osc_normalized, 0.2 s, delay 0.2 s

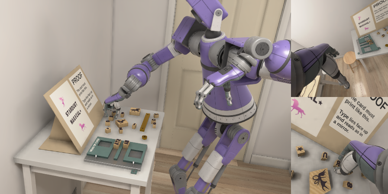R 450 -237 29, 0 0 -100, 83 -56 0, 20, tips 15 23 124, 15 71 126, 6 43 74, -10 40 66. L 269 359 363, 0 0 -100, -98 17 0, 96, tips 15 12 123, 21 -106 124, 4 -106 125, -13 -107 122. Base. Camera 824 1068 747, -36 -84 -40, -93 36 8

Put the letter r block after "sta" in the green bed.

[0.000, 0.000, 0.000, 0.000, 0.000, 0.000, 0.83, 0.001, 0.017, 0.000, 0.001, -0.029, 0.001, 0.000, 0.000, 0.000, 0.000, 0.000, 0.000, 0.000, 0.000, 0.000, 0.000, 0.000, 0.000, -1.00, 0.000, 0.000, 0.000, 0.000, 0.000, 0.000, 0.000, 0.000, 0.000, 0.000, 0.000, 0.000, 0.000, 0.000, 0.000]
